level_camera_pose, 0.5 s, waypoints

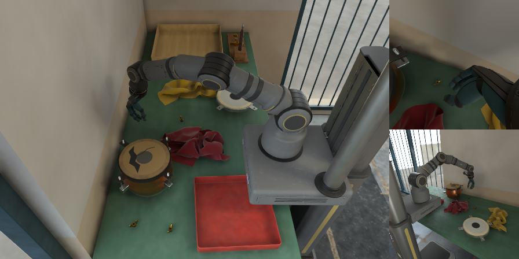R -213 797 814, 36 90 -24, -78 43 45, 20, tips 13 23 104, 18 55 106, 3 55 105. Base. Camera 945, 0 73 69, 100 0 0
R447699454536590476422543545020t500500500i500500500m500500500 B500500500

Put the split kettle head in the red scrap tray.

R468698443493551414503586551020t500499501i500501499
